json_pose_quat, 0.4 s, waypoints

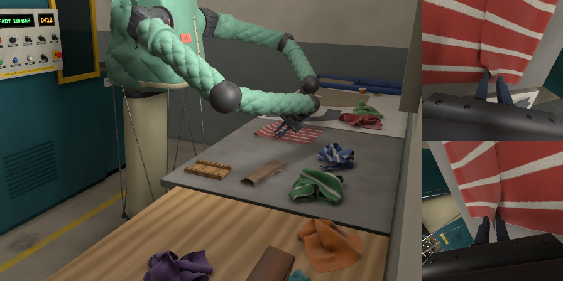R 598 82 827, -65 0 -76, 76 0 -65, 14. L 589 315 833, -34 -1 -94, -94 1 34, 18. Base. Camera 1228 -1631 1393, -48 82 -32, 86 51 2
{"right": {"position": [0.598, 0.082, 0.827], "rotation": [0.243, -0.662, -0.665, 0.245], "gripper": 0.014}, "left": {"position": [0.589, 0.315, 0.833], "rotation": [0.124, 0.694, -0.699, -0.119], "gripper": 0.018}, "base": [0.000, 0.000, 0.000]}

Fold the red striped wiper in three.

{"right": {"position": [0.606, 0.082, 0.835], "rotation": [0.243, -0.662, -0.665, 0.246], "gripper": 0.020}, "left": {"position": [0.595, 0.315, 0.842], "rotation": [0.121, 0.694, -0.700, -0.117], "gripper": 0.021}}
